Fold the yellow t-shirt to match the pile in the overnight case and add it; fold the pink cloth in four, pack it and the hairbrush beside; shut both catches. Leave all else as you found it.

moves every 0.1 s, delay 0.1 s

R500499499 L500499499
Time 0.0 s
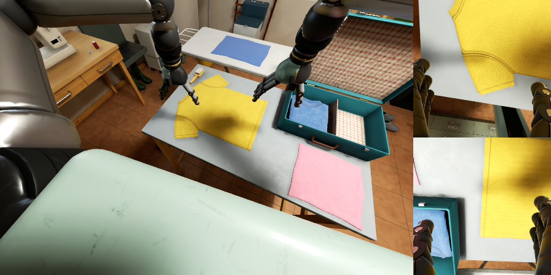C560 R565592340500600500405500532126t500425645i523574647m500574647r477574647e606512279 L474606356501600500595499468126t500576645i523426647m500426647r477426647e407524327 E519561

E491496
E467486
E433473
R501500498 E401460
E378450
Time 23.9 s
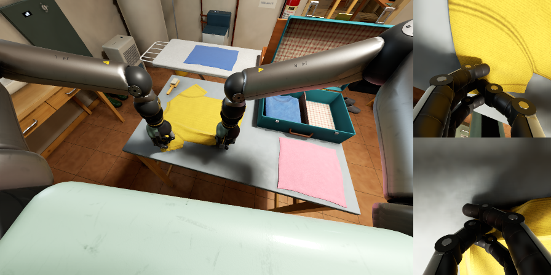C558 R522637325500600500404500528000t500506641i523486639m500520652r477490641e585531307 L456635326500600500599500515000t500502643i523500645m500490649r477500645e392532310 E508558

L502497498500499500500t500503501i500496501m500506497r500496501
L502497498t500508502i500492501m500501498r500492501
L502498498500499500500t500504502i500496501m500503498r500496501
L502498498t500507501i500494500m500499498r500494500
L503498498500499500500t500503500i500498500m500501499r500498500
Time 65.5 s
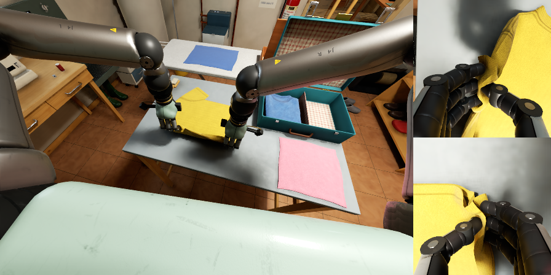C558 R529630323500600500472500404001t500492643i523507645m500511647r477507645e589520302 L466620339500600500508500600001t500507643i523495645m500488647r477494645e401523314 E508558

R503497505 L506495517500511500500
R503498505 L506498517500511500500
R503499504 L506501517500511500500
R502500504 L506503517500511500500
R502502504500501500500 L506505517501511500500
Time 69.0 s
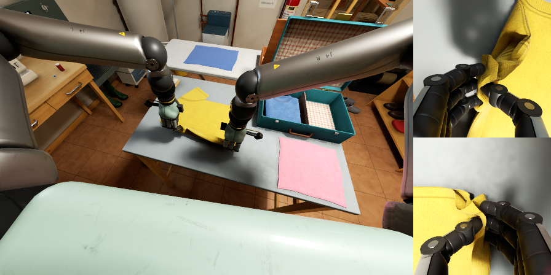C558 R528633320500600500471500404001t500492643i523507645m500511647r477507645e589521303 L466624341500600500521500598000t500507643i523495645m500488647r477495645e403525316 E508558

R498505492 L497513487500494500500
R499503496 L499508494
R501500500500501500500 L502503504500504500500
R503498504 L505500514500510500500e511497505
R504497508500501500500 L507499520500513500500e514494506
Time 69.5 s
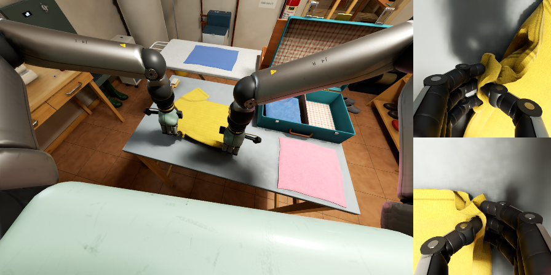C558 R528635318500600500471500404001t500492643i523507645m500511647r477507645e588523304 L466629339500600500519500598000t500507643i523495645m500488647r477495645e402528316 E508558

R504498508 L508498521500513500500e515497507
R504498507 L507499520500513500500
R503499506 L506500516500513500500
R502500505 L506502515501513500500
R502500504 L506503515501514500500
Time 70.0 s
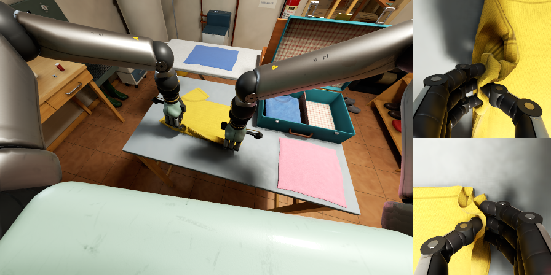C558 R529634323500600500470500405001t500492643i523507645m500511647r477507645e589523303 L469629349500600499542500591000t500507643i523495645m500488647r477495645e408527319 E508558

R503500505 L506504515500513500500
R503501506 L506505515500512500500
R503502506 L505506514501511500500
R503502505 L504506512501510500500
R502501503 L503505509500508500500
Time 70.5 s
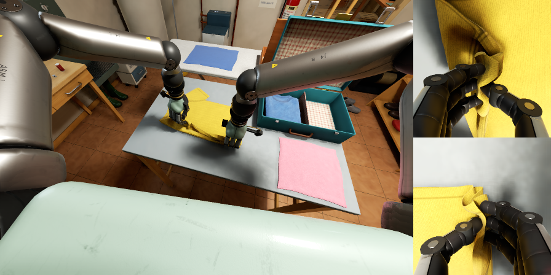C558 R530635326500600500470500405001t500492643i523507645m500511647r477507645e589523303 L472633358500600500562500579000t500507643i523495645m500488647r477495645e415528322 E508558

R501501501 L502503505500505500500
R501501500 L502501502
hold
hold
L500499499
Lt500495498
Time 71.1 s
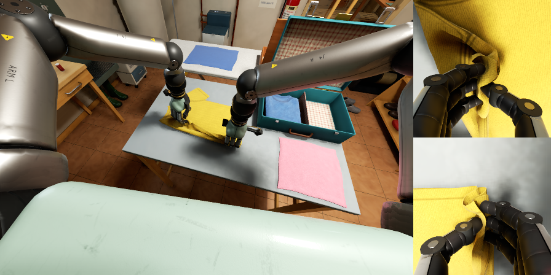C558 R531636327500600500470500405001t500492643i523507645m500511647r477507645e589524304 L473634360500600500567500575000t500507643i523495645m500488647r477495645e418529323 E508558

Rt500503499i500501500m500495498r500501500 L500500499t500497499i500499500m500505498r500499501
R500500500t500498501i500503501m500499499r500503501 L501501499t500502501i500496501m500503499r500496502
Rt500494502i500506501m500502500r500506501 L501501499t500508502i500492502m500498500r500492502
R501500500i500505501r500505501 L501501500t500506501i500495501m500501499r500495501
R501500501t500491502i500506501m500505500r500506501 L501501500t500509502i500494501m500497500r500494501
R501500501t500496501i500502501m500502500r500502501 L502500500t500503501i500499500m500499500r500498500
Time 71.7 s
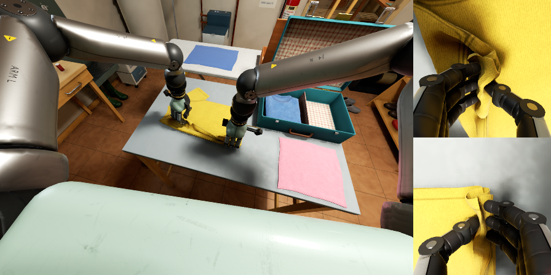C558 R531636328500600500470500405007t500487644i523512646m500512647r477512646e589524304 L473635361500600500567500575006t500512644i523489646m500488647r477489646e418529323 E508558

R501500501t500495500i500504500m500504500r500504500 L502500501t500505500i500496500m500496500r500496500
R501500502t500499500i500502500m500501500r500502500 L503501501t500501500i500499500m500499500r500498500
R501500502t500496500i500505500m500504500r500505500 L503501501t500504500i500495500m500496500r500495500
R501500502t500499500i500502500m500501500r500502500 L503500502t500501500i500498500m500499500r500499500
R501500503t500495500i500504500m500504500r500504500 L503500502t500504500i500495500m500496500r500496500
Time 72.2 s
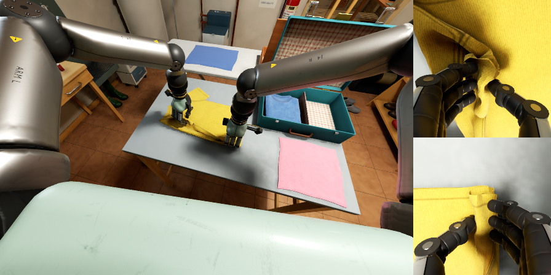C558 R531636329500600500470500405017t500482645i523517646m500517647r477517647e589525304 L474636362500600500567500575014t500517645i523485647m500485647r477484647e419530324 E508558

R502500504t500499500i500501500m500501500r500501500 L503500502t500501500i500499500m500499500r500499500
R502500505t500495500i500504500m500504500r500505500e499498500 L504500504t500505500i500496500m500496500r500496500
R503500508t500499500i500501500m500501500r500502500 L507500506t500501500i500499500m500499500r500499500
R504500511t500496500i500504500m500505500r500505500 L509500507t500505500i500496500m500496500r500496500
R505500513500501500500t500499500i500501500m500501500r500501500 L510499509t500501500i500499500m500499500r500499500
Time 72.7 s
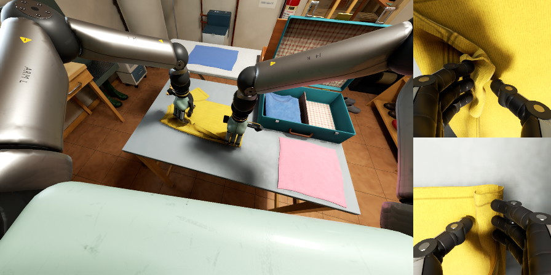C558 R532636333500600500470500405023t500478645i523520646m500520647r477521647e588524304 L477636364500600500567500575021t500520645i523481647m500481647r477481647e423530325 E508558

R505500514t500496500i500504500m500505500r500504500 L512499511t500504500i500496500m500496500r500496500
R505499515t500499500i500501500m500501500r500501500 L512499511t500501500i500499500m500499500r500499500
R504499515t500495500i500504500m500504500r500504500 L511500511t500504500i500496500m500496500r500496500
R504499514t500499500i500501500m500501500r500501500 L510499510t500501500i500499500m500499500r500499500
R504499511t500495500i500504500m500504500r500503500 L509499508t500504500i500496500m500496500r500496500
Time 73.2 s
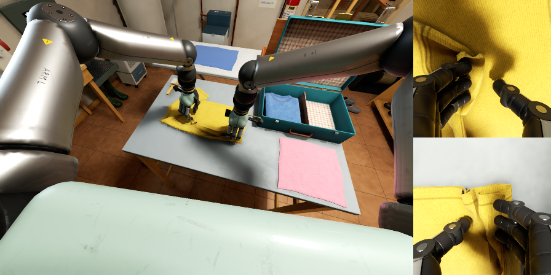C558 R535637341500600500469500405031t500475645i523524647m500524647r477525647e587525304 L483637371500600499567500575028t500524645i523477647m500478647r477478647e431532327 E508558

R503498509i500504500r500503500 L508498506t500506500i500495500m500495500r500495500
R502496508m500503500 L507495505t500505500
R502492507 L506492505
R502488506 L505489505
R502486505 L504486504
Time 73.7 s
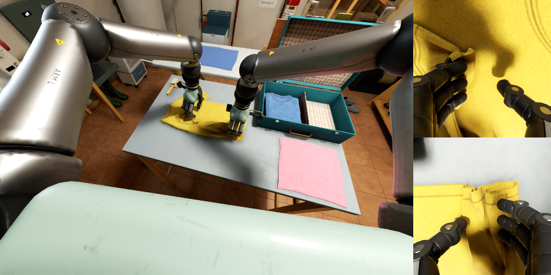C558 R536634346500600500469500405039t500471645i523528647m500528647r477528647e586525305 L487634375500600500567500575038t500529645i523472647m500473647r477472647e436532327 E508558

R502484505 L504484503
R501484504 L503484502
R501489502 L502489501
hold
hold
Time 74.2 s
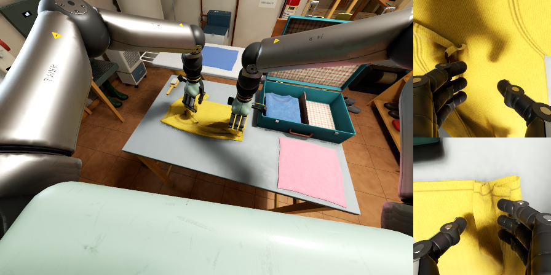C558 R537628349500600500469500405039t500471645i523528647m500528647r477528647e586521304 L488628376500600500567500574039t500529645i523472647m500472647r477472647e439529327 E508558

hold
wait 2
R499499498 L499500498
Le504499500
hold
L500498499
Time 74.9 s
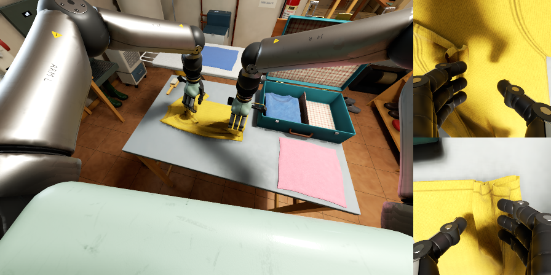C558 R537628349500600500469500405039t500471645i523528647m500528647r477528647e586521303 L488628376500600500567500575039t500529645i523472647m500472647r477472647e439528327 E508558

hold
Ri500499500m500499500r500499500 L499499498i500501500r500501500
R500500497 L497499496
R499500495t500502500i500498500m500498500r500498500e498498500 L494499493500499500500t500498500i500502500m500502500r500502500
R499499492t500503499i500499500 L489499490500498500500t500496499m500502499
R499498490500499500500t500507498i500497499m500497499r500497499 L486499487500497500500t500493498i500503499m500504499r500503499
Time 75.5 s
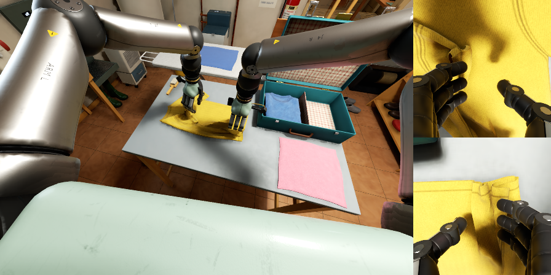C558 R537628348500600500469500405038t500471645i523527647m500527647r477527647e586521303 L487628375500600499566500575039t500529645i523473647m500473647r477473647e437528326 E508558

R499499489t500503500i500497500m500497500r500497500 L484499485500496500500t500497500i500503500m500503500r500503500
R499499489t500502500i500499500m500499500r500499500 L483499484500496500500t500498500i500502500m500501500r500502500
R500500488500499500500t500504500i500498500m500497500r500497500 L483500485500496500500t500496500i500503500m500502500r500503500
R500500489t500502500i500498500m500498500 L484500486500495500500t500498500m500502500
R500500490t500504500i500495500m500495500r500495500 L486500486500495500500t500496500i500505500m500505500r500505500
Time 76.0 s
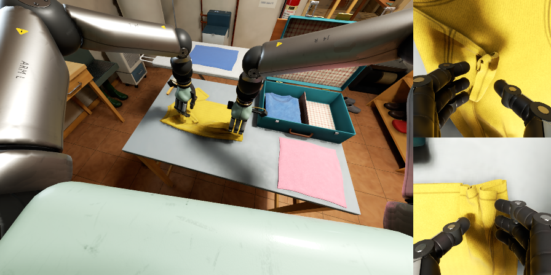C558 R536628343500600500471500404031t500475645i523525646m500524647r477524647e588520302 L478628368500600500561500579030t500524645i523476647m500476646r477476647e425527324 E508558

R499500491t500504500m500495500r500495500 L488500488500496500500t500496500i500505500r500505500
R499500492500499500500i500496500m500495500r500495500 L489500489500496500500m500505500r500505500
R500500493t500504500i500496500m500495500r500495500 L490500491500495500500t500496500i500505500m500505500r500505500
R500501494t500504500i500496500m500496500r500495500 L492500492500495500500t500496500i500505500m500505500r500504500
R500501495t500504500i500496500m500495500r500495500 L494500493500496500500t500499500i500501500m500501500r500501500
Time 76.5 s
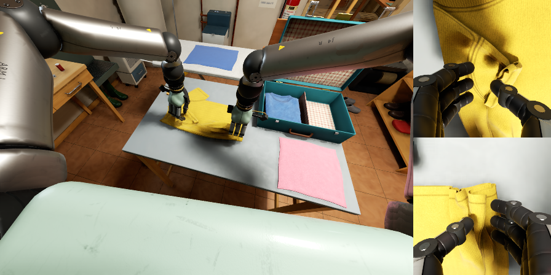C558 R536629338500600500472500404019t500480644i523519646m500518646r477518646e590520302 L471629362500600500554500584019t500519644i523482646m500482646r477483647e416527322 E508558

R500501496500499500500t500504500i500496500m500496500r500496500 L496500495500496501500t500495499i500502499m500502499r500502499
R501501497i500496500 L497501497500496501500t500499500i500502500m500502500r500503500
R501504498i500499500 L499504497500497500500t500501500i500501500m500500501r500501500
R501507499t500500501i500499500 L500508498t500498499i500502500m500501500r500501500
R500510499t500501500 L501511499t500500501i500501500m500501500
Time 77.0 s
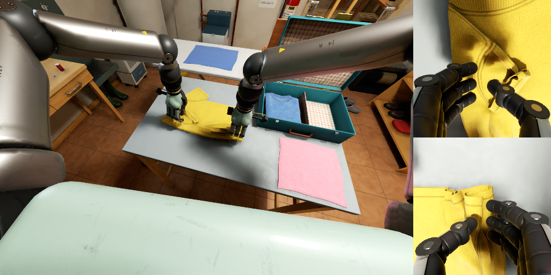C558 R536630337500600500473500404010t500485644i523514646m500513646r477513646e590520302 L469630361500600500547500588013t500516644i523485646m500485646r477486646e414528321 E508558

R500511499t500504498i500498499m500498499r500498499 L501512499t500501500i500499500
R500510499t500501500i500501500m500501500r500501500 L500510499t500498500i500501500m500502500r500502500
R500506499t500503499i500499500m500498500r500498500 L500507499t500494498i500503499m500504499r500504499
Rt500505498i500497499m500497499r500497499 Lt500491497i500505499m500505499r500505499
Rt500508497i500496499m500496499r500496499 Lt500501501i500500501m500501501r500500501
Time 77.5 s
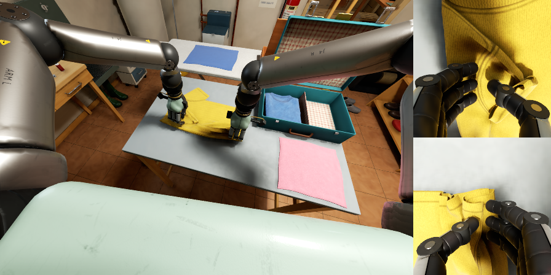C558 R536635337500600500473500404008t500487644i523514646m500512646r477512646e590524303 L469636360500600500547500588010t500515644i523486646m500487646r477488646e414531322 E508558

Rt500498501i500499500m500501500r500501500 Lt500502502i500499501m500499501r500499501
Ri500501501 Lt500500501i500501500m500501500r500501500
Rm500503501r500503501 Lt500501501i500500501m500499500r500499500
Li500501500
Li500499500
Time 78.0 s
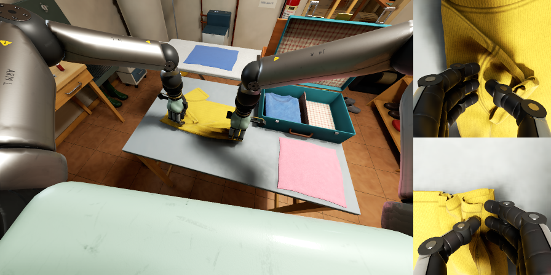C558 R536635337500600500473500404006t500487644i523512646m500512646r477511646e590524303 L469636360500600500547500588006t500513644i523488646m500489646r477489646e414531322 E508558

L501499499
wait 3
R500500499 L500500499
hold
L500500499
L501500499
R501500499 L501501499
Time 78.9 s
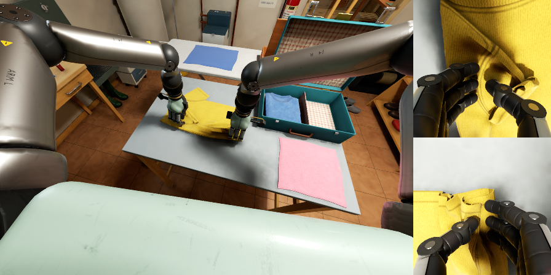C558 R536635337500600500473500404008t500486645i523512646m500512646r477512646e590524303 L469636361500600500547500588008t500513645i523487646m500488647r477488646e415531323 E508558

L500501499
hold
R500500499 L500500499
R500500498t500499500i500501500m500501500r500501500 Lt500503500i500498500m500498500r500498500
L501501500
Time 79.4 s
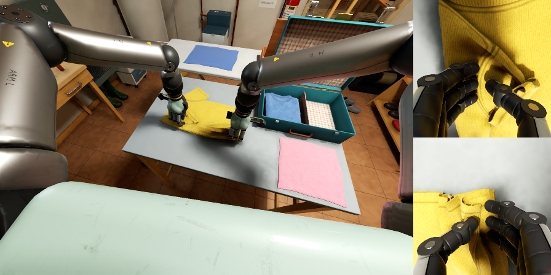C558 R536636337500600500473500404008t500486645i523512646m500512646r477512646e590524303 L469637361500600500547500588008t500513645i523487646m500488647r477488646e415532323 E508558

R500499498t500497500i500502500m500503500r500503500 L502501501t500504500i500497500m500497500r500496500
R500500498i500502500m500502500 L502501501t500503500i500497500m500497500
R500500498t500497500i500503500m500503500r500503500 L501500501t500503500i500497500m500497500r500497500
L501500501t500504500i500496500m500496500r500496500
R500499498t500497500i500503500m500503500r500503500 L502501501
